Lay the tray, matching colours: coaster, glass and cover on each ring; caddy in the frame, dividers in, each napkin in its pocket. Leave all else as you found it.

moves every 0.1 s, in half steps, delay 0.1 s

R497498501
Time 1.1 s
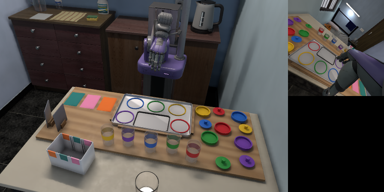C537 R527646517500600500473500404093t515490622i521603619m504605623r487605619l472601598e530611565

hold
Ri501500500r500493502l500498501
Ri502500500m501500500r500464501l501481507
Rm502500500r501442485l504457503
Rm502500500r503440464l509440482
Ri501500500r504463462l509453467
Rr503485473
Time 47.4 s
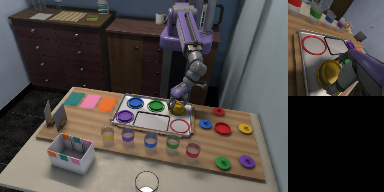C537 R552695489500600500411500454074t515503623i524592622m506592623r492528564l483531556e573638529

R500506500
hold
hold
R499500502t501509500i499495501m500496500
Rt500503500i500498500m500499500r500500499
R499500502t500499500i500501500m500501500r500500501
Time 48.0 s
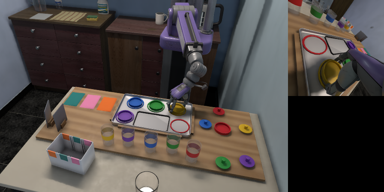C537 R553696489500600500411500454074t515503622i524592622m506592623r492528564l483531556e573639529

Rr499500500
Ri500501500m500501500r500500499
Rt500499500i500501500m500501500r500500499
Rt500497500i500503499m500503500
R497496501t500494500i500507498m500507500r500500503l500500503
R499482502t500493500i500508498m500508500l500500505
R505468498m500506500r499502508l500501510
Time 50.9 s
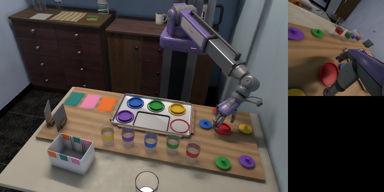C537 R605692454500600500411500455093t514493622i524601620m506602623r491532578l482532570e619637493

R497522501t501504500i500495502m500496500
R497526501t501507500i500493502m500492500
R499522502t500510500i500491502m500490500
R499512504t500510500i500490502m500489500
Rt500509500i500496501m500496500
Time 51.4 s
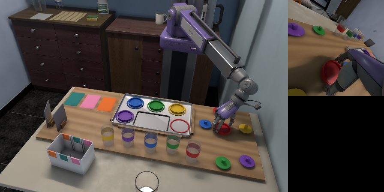C537 R605697454500600500411500455076t515501622i524592622m506592623r491532578l482532570e619642493

Rt500499500i500496501m500501500
Rt500504500i500494501m500499500r500499498l501500500
Rt500510500i500492501m500495499r501499496l501500497
Rt501514500i499492501m500494499l502499496
Rr500499496l502500496
Rt501514500i499491501m500495500r500499496l502500496
Rr500499496l501499496
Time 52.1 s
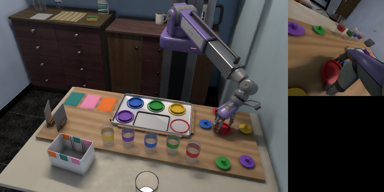C537 R605697454500600500411500454074t515502622i524591623m506590623r492530574l483531565e619642493

R497496501t501513500r500499496l501499496
R496480501r500499496l501499496
R489462501r500499496
R465448503500498500500r500499496l500500498
R437446506500496500500r500499496l500501498
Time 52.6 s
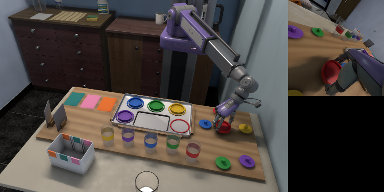C537 R603691454500600500411500454074t515502622i524590623m506590623r492529568l484530559e616637494

R408456509500492500500
R391470509500488500500r500500497l500501499
R383480509500486500500
R383484509499486502500
R387486508499486502500r500501497
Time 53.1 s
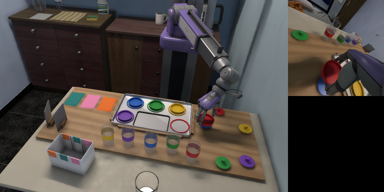C537 R576684456500600500416500445074t515502622i524590623m506590623r492528565l483531557e592630499

R389490509500486500500
R400506508500488500500
R419524508497492501500
R447538505
R469544504
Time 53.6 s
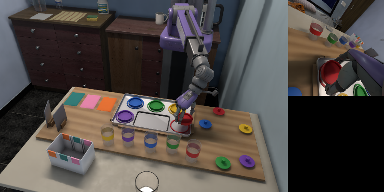C537 R554687457500600500421500438074t515502622i524590623m506590623r492529564l483531557e572633503

R487540502500500500500
R493530502
hold
R499504502
hold
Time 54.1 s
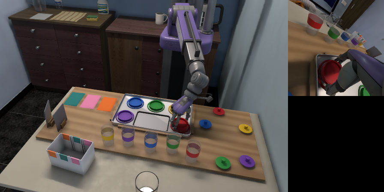C537 R552694457500600500421500438074t515502622i524590623m506590623r492529564l483531557e571639502

hold
hold
R499502504498500499500
R497504503497500497500
R497506503497500497500
R497504501497500497500
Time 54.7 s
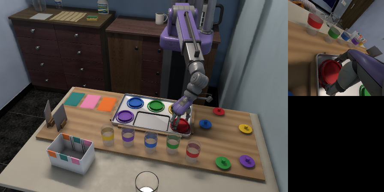C537 R552695457501600498421500438074t515502622i524590623m506590623r492529564l483531557e570640503

R499502502
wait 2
Rt501510500i499494501m500496500
R499500502t500503500i500498500m500499500r500500499
Rt500499500i500501500m500501500r500500501l500500501
Rr499500500l500500499
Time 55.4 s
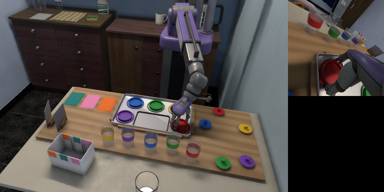C537 R553696457502600498422500438075t515501622i524591622m506591623r492529564l483531557e570641503

Rt500499500m500501500r500500499l500500499
Rt500499500i500501500m500501500r500500499l501500500
Rt500497500i500503499m500503500l500500501
R497496501t500494500i500507498m500507500r500500503l500499504
R497480501t500496500i500505499l500500504
R498460499t500499500r499501509l500500506
R501436485l500501510
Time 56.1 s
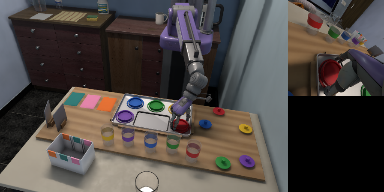C537 R553694457502600498421500438088t515495622i524598621m506598623r492529567l482531559e570638503

R503424467t500501500r499501504
R507422441500498500500r500501503l500500505
R510428421502498501500r500501503l500501502
R511436406502496501500r500501503l500501502
R511446400501496503500l500501502
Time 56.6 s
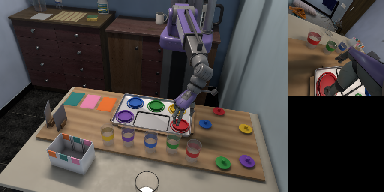C537 R554676444502600499422501437088t515496622i524598621m506599623r492531576l482531568e572623488

R511458398l500501502
R511470398499498502500
R511482405500496500500
R509492417500496500500
R508500433
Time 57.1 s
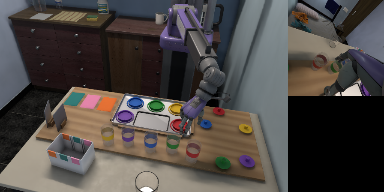C537 R558668418501600500424501435088t515496622i524598621m506599623r491531578l482532570e575617462

R506504445499498502500
R504510463
R503512480
R500508494498500499500
hold
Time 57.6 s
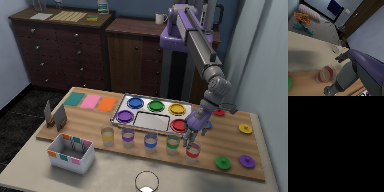C537 R559671407500600501425500434088t515496622i524598621m506599623r491531578l482532570e576620453

hold
hold
hold
R499506502t500501500i500498501m500498500
R499512502t500504500i500495501m500495500
R499516502t500508500i500492502m500491500
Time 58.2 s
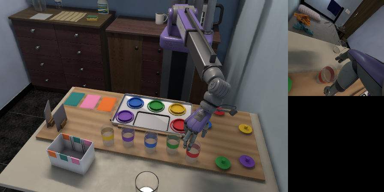C537 R559673407500600500425500434084t515497622i524596621m506597623r491531578l482532570e576621453

R499516504t500510500i500491502m500490500
R499518504t500511500i500491501m500489500
R497516501t500510500i500490500m500489500
R497516501t500508500i500490500m500489500
R499516502t500506500i500497500m501495500
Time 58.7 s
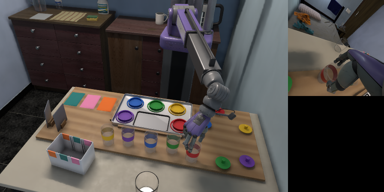C537 R559677407500600500425500434055t515511622i524581623m506581623r491531578l482532570e576625453

Rt500497500m501499500
R499504502t501503499i499497500m500497499r500499498l501500499
Rt501509499i499494500m500494499r500499496l501499496
Rt501512499i499493500m500493499l502499496
Rt501514498i499490499m500489498r500499496l502499496
